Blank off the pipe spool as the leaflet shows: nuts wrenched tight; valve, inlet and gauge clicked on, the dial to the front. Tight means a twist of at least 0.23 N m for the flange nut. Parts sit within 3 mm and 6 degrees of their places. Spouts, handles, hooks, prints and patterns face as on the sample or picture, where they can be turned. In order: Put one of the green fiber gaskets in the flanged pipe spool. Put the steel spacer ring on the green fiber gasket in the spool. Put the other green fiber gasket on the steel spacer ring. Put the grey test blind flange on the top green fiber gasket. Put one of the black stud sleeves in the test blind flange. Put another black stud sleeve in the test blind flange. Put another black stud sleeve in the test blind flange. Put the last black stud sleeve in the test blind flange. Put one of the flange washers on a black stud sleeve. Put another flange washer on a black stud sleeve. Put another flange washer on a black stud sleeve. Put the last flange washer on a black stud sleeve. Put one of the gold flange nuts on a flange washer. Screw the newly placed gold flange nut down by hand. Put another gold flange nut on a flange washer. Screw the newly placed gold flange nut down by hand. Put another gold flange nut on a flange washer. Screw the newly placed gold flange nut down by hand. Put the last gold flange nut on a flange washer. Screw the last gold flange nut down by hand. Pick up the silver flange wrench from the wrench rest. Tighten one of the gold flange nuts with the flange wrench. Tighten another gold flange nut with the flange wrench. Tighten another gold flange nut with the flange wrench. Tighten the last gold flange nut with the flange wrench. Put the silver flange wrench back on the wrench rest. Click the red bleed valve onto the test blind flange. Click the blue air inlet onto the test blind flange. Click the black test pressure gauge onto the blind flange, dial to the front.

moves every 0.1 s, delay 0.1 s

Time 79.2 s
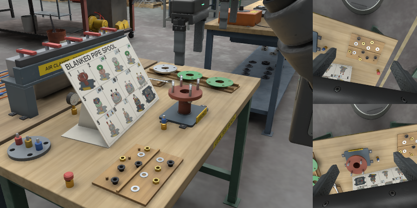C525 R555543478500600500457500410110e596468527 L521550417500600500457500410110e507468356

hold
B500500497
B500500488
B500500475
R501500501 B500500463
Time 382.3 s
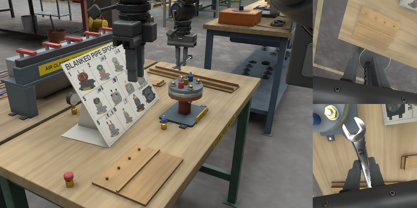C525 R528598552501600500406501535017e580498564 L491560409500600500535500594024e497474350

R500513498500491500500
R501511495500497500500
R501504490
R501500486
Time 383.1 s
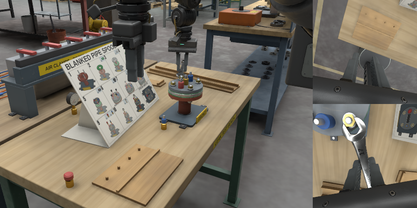C525 R528602546501600500402501517017e578501563 L491560409500600500535500594024e497474350

hold
R502499496
R503499491501501500500
R507499491501507500500
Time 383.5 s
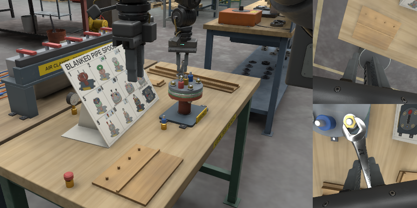C525 R528602545500600500402500518017e578501563 L491560409500600500535500594024e497474350

R510499495500514500500
R513500497499518499500
R513499496499520499500
R513499495500520499500
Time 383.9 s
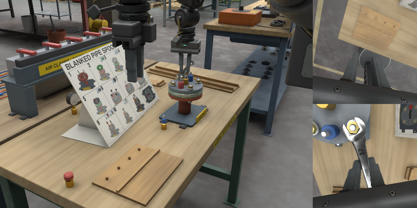C525 R531602543500600500406500534017e580502565 L490560409500600500535500594024e497474350

R512499494500520499500
R512499493500520500500
R511499493500518500500
R508499496500511500500
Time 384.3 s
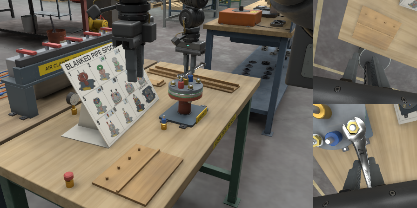C525 R536602541500600500420500560017e582503567 L490560409500600500535500594024e497474350

hold
R503499499500501499500
hold
hold
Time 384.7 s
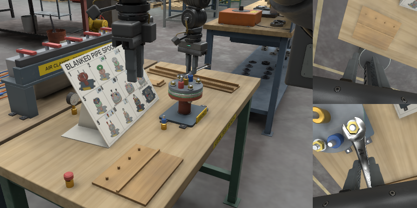C525 R537602540500600501426500568017e583504568 L490560409500600500535500594024e497474350

R505499497499507500500
R508499494500514500500
R509499492500518500500
R509499491500518499500
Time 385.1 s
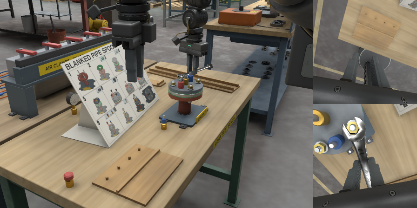C525 R538602539500600500433500575017e583505568 L490560409500600500535500594024e497474350

R509499490499518499500e500500500
R508499490499519499500
R508499489499519500500
R507499489500518500500
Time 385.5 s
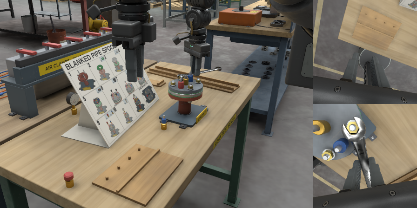C525 R541602535500600501455500589018e583505568 L490560409500600500535500594024e497474350

R505499492500512500500
R504499496499505499500
hold
hold
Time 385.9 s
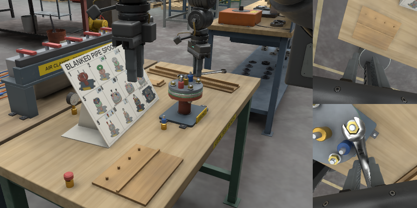C525 R542602533500600501470499595018e583506568 L490560409500600500535500594024e497474350

hold
R502500500499497500500
R503500503500495500500
R508499506500495499500
R513499510500496499500
